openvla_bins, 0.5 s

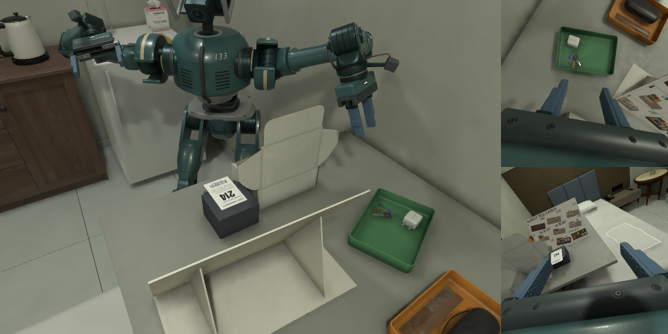R -423 -279 918, 35 78 -52, -94 30 -18, 110. L 279 -97 799, 32 89 33, -66 46 -60, 52. Base. Camera 681, 0 -79 -62

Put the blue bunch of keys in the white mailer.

128 128 128 128 128 128 255 184 199 156 131 114 121 121 128 128 128
